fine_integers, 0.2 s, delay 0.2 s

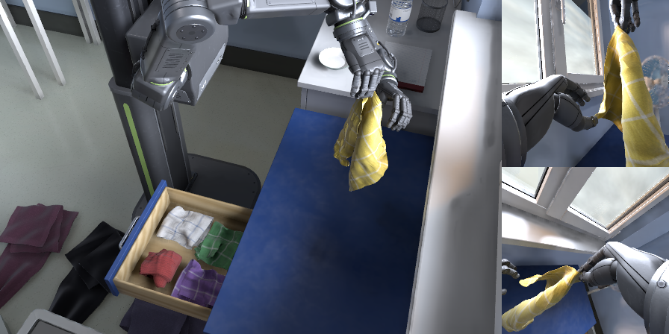R 567 -198 533, 9 -12 -99, 71 -68 15, 0, tips 11 39 104, 18 43 106, 2 38 106, -10 38 102, -24 39 92. L 618 -116 373, -2 -87 -49, -66 38 -65, 29, tips 13 -18 104, 18 -60 105, 3 -61 105, -10 -60 102, -23 -63 92. Base. Camera 606 -992 1217, -23 60 -77, 95 32 -3
56697,-19789,53272,27542,11733,529,0,1126,3905,10393,1850,4267,10568,207,3844,10566,-1046,3819,10201,-2351,3947,9170,61800,-11636,37333,8344,-22773,13260,2936,1295,-1837,10423,1766,-6008,10484,326,-6058,10499,-1041,-6043,10241,-2323,-6251,9152,0,0,0

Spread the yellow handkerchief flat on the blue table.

56677,-19777,53291,27547,11729,535,9,1517,5834,9480,1596,2884,9971,387,3268,10172,-1045,3814,10201,-2352,4005,9165,61997,-11913,37337,8219,-22859,13457,2905,1306,-1876,10410,1774,-6058,10480,342,-6065,10528,-1071,-6014,10217,-2316,-6256,9149,-16,-7,-2
